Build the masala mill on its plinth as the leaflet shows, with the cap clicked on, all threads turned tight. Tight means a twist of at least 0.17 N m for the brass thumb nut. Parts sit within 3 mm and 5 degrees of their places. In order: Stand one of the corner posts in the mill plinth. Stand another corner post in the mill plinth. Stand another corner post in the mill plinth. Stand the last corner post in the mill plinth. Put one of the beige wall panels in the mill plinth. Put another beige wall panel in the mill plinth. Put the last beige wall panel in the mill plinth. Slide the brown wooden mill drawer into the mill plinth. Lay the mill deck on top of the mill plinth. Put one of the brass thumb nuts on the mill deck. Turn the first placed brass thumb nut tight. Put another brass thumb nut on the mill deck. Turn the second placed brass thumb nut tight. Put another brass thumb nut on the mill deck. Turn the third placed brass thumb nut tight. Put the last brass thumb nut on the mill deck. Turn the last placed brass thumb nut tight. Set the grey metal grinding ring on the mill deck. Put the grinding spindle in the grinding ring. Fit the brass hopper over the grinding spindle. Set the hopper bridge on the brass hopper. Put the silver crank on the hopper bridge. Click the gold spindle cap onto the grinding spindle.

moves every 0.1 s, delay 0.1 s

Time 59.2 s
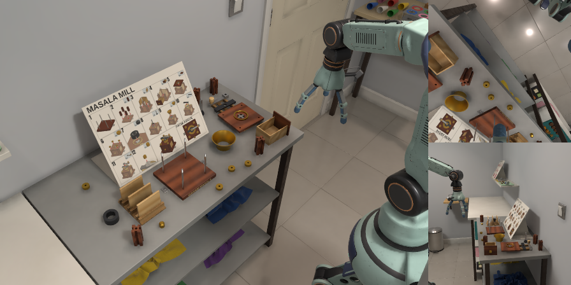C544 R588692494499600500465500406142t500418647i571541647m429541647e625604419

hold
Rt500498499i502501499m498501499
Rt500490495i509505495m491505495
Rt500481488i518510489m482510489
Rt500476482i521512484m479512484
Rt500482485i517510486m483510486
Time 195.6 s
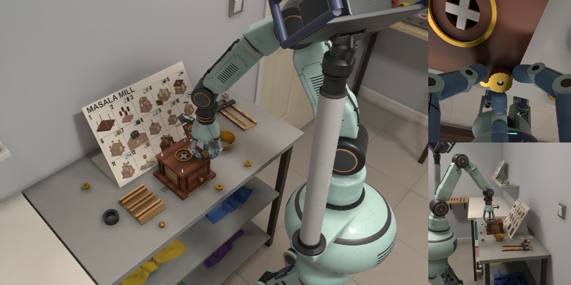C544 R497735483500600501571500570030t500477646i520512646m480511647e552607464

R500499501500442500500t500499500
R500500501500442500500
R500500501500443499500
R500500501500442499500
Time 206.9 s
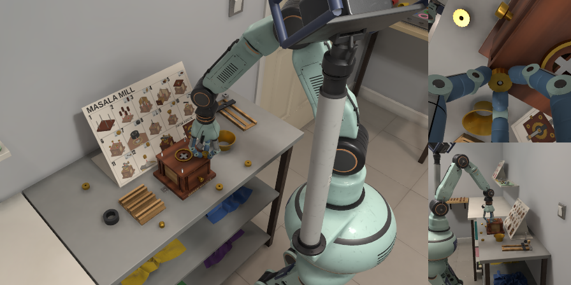C544 R497735484500600500439500580019t500483647i516509647m487509646e551607464

R500499499500559501500
R500499499500555501500m514486490
R499499499500549500500i478492488m513485490
R498499500500539500500i476494488m511486491
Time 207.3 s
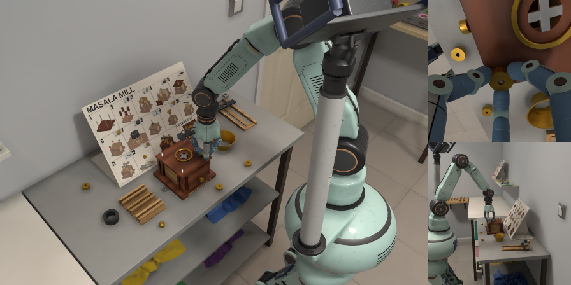C544 R498735483500600500516500599018t500483647i520506647m489509645e551607464

R498500500500529501500
R498499501500516501500t501517492i475496488
R498499502500506500500
Rt501517492i473498488m509485492
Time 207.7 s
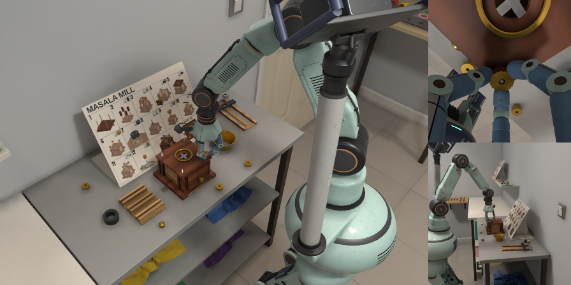C544 R497735483500600500542500591018t500483647i520506647m489509645e551607464

hold
R498500502501503500500
R498500501501514501500t501517492i473498488
R498499501500524501500t501517492i473499488
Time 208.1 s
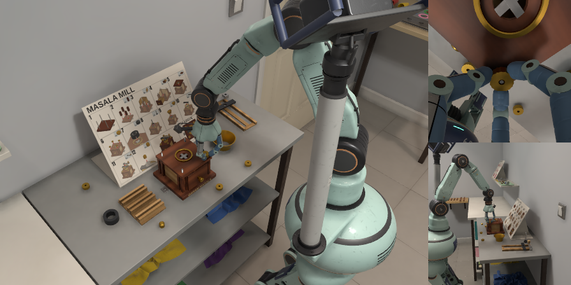C544 R497735483500600500549500587018t500484647i520506647m488508645e551607464

R499499502500519500500t501516491i472499487
Rt501516492i471500487m510484492
Rt502516492m512482490
Rt502516492i474502488
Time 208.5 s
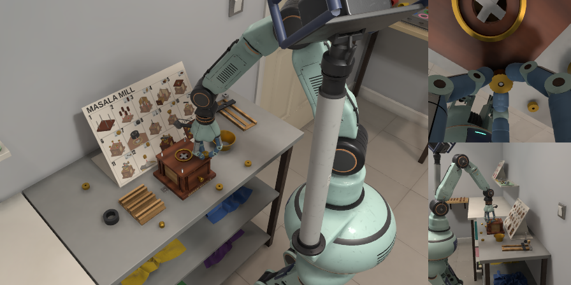C544 R497735483500600500563500578018t500484647i517506646m486510646e551607464

R502500501500503500500t502516492
R501500501500514500500t502516492
R501500500500524500500t502516492m513481489
R502500500500518500500t502516492
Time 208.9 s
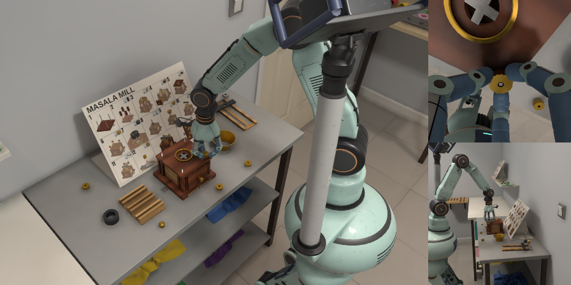C544 R496735483500600500576500565018t500484647i517505646m486511646e551607464

R502500500500507500500t502515492m512478488
Rt502515492m511477488
Rt502515492
Rt501511494i480499491m511484491
Rt500504498i493500498m503494498
Rt500499500i501501500m499500500
Rt500497500i502503500m497501500
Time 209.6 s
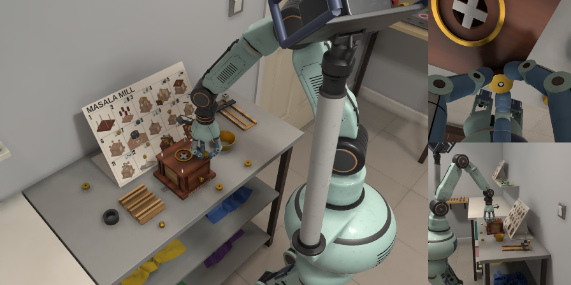C544 R497735483500600500580500561020t500483647i519503646m487512646e551607464

Rt500496500i503505500m495502501
Rt500492500i504507500m491502501
Ri504508500m494500501
Rt500496500i500506500m496499500
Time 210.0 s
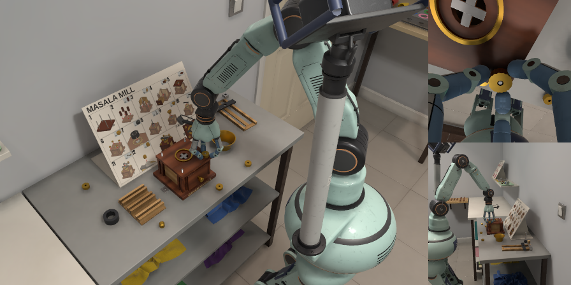C544 R497735483500600500580500560032t500477647i523508646m481514647e551607464

hold
Rt500501500i498501500
hold
hold
R505491502500495500500t500494500i505503500m494502500
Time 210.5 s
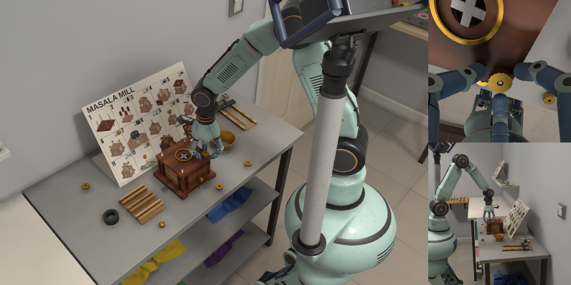C544 R497735483500600500580500560034t500475647i522513646m479513647e551607464

R511482504500488500500
R519485507500477500500
R525493509500467500500
R528497511500462499500
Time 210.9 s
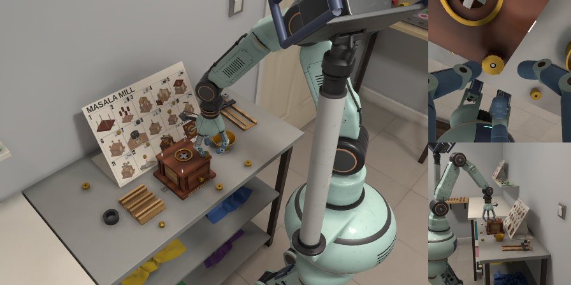C544 R503729485500600500562500579045t500469647i527515646m473515647e560603463

R528498511500461499500
R529500511500460499500
R529501510500460500500
R528503510500461500500
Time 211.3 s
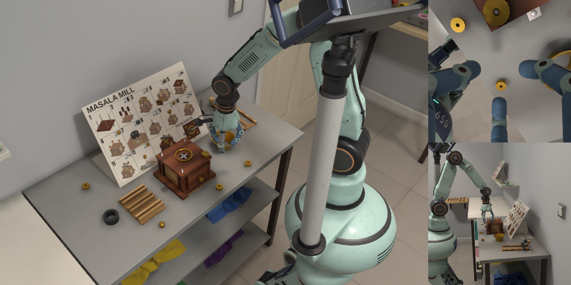C544 R515729490500600500508500600046t500469647i527515647m473515647e567600463

R528505511501460499500
R526510510501460499500
R524514509500460499500
R521519508500461499500
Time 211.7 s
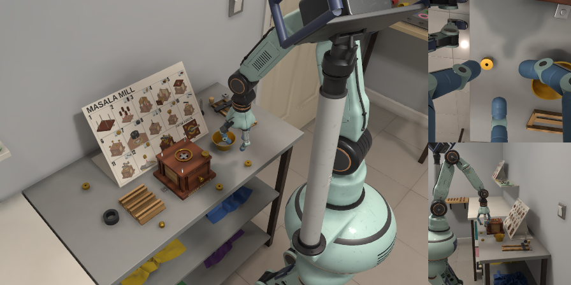C544 R527732495499600500450499587046t500469647i527515647m473515647e569600464

R517524507500461499500
R512527505500461500500
R508528503500461500500
R505528501501464500500
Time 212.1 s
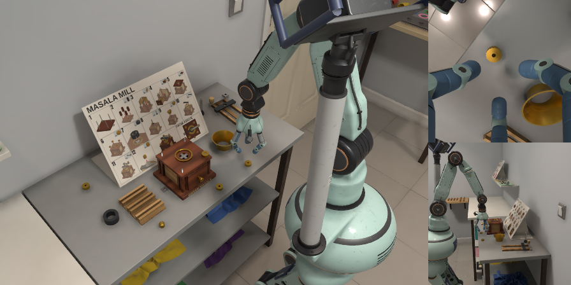C544 R534743497500600500410500544046t500469647i527515647m473515647e563604472

R502526501501469500500
R501516500500482500500
R500505500
R500500500500499500500
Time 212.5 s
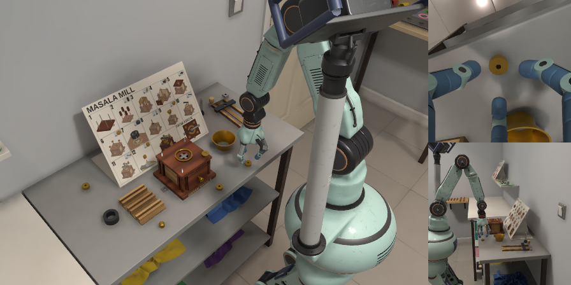C544 R535752498500600500400500510046t500469647i527515647m473515647e558608477

R500500500
hold
R500501500t500504500i496498500m504498500
R501508499t500504499i496498499m505498499
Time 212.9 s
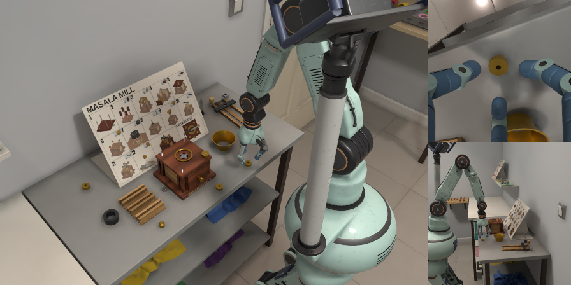C544 R535752498500600500400500509046t500469647i527515647m473515647e558608477

R502516499500501499500t500503500i497498500m503499500
R501519500t500504499i496498499m505498499
R500518500t500499500i501500500m499500500
R500511500t500499500i500500501m500500501
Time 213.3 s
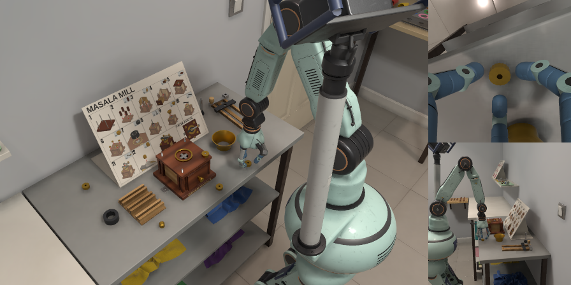C544 R535757497501600500401501510037t500473646i523513646m477513646e554611481

Rt500499501m499501501
hold
Rt500505500i495497500m505497500
Rt500506500
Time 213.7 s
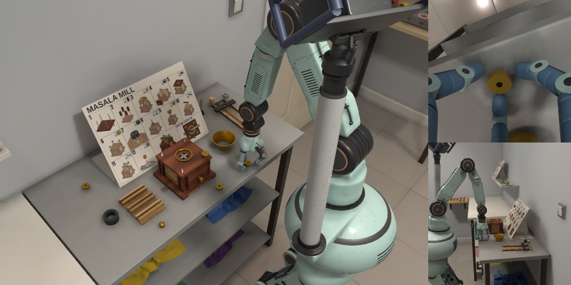C544 R536760497501600500401501510038t500473647i523513647m477514647e552613483

R500501500t500506500i495497500m505497500
Rt500505500i495497500m505497500
Rt500506500i495497500m505497500
Rt500506500i495497500m505497500
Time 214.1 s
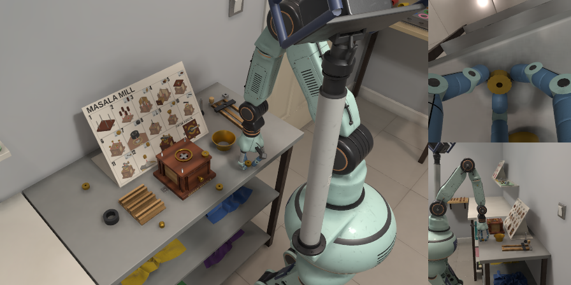C544 R535760497500600500401500510024t500480647i518510647m483510647e552613483

Rt500502499i498499499m502499499
Rt500505497i493496496m507496496
Rt500509495i488493493m512493493
Rt500511495i485492492m515491492
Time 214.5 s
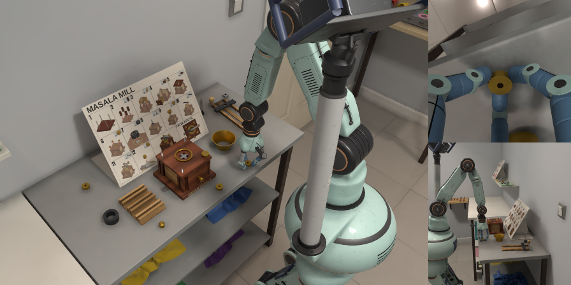C544 R535760497500600500401500510020t500482647i516509647m484509647e552613483

Rt500511495
hold
hold
R499486500500492500500
R499471500500484500500
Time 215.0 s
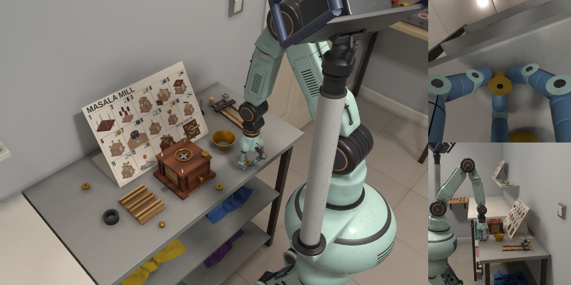C544 R535758497501600500400501505019t500483646i516508646m485509647e553612481

R496463500500474500500
R493460500500465500500
R487460501500461500500
R481463502500460500500
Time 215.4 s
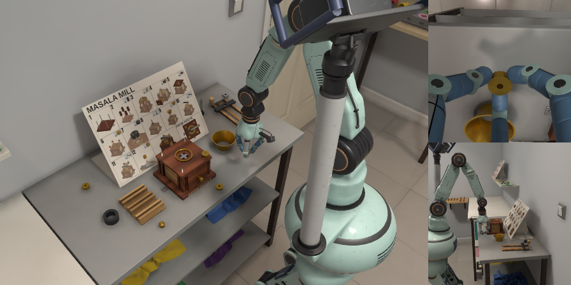C544 R532741498500600501409500459019t500483646i516508646m485509647e565603470

R474468503500460499500
R469473503500461499500
R464481503499461500500
R460487503499461500500
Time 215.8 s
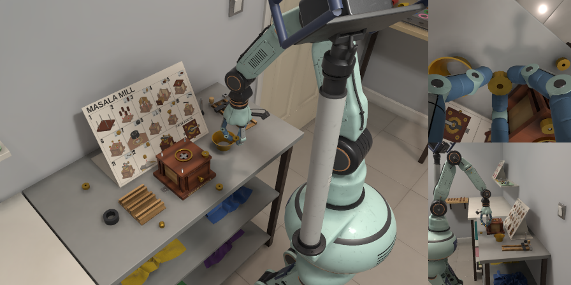C544 R519729499500600500448500414019t500483646i516508646m485509647e566601466

R458493503500460500500
R457497504500460500500
R457500504500461501500
R457501504500461501500
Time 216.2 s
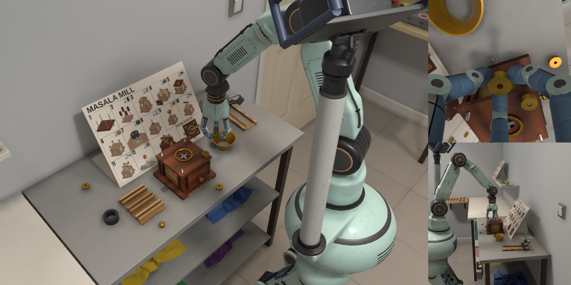C544 R500727500500600500506500400019t500483646i516508646m485509647e556606469

R458501503500461500500
R458501503500461500500
R463503503500466501500
R470505502500472501500i486494493
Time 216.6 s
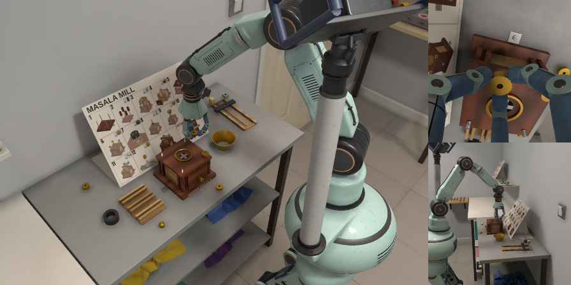C544 R482728501501600500559500419019t500483646i516508646m485509647e545613471

R483504501500483501500
hold
hold
hold
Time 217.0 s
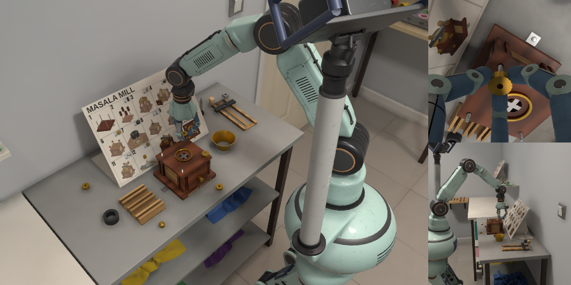C544 R478729501500600500570500429019t500483646i516509646m485509647e542615472

R501504502500500501500
R501508502499500502500
R501509501
R501508501
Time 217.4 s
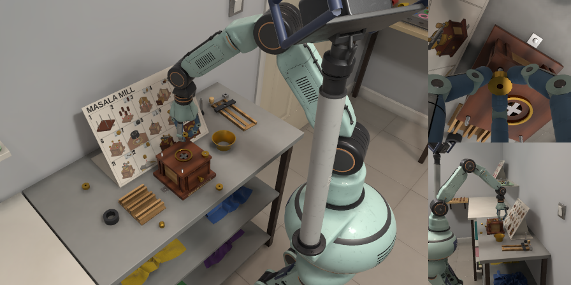C544 R478732502498600499570501429019t500483646i516509646m485509647e541615473

R500508500
R500507500
R500505500
hold
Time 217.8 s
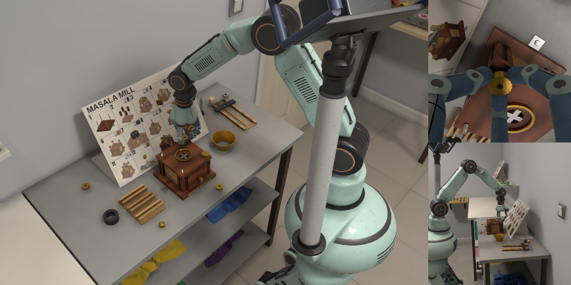C544 R478735502498600499570501429019t500483646i515509646m484509647e540616473

hold
R500501500500510500500
R500501500500522500500
R500501500500534500500
R500501500500543500500
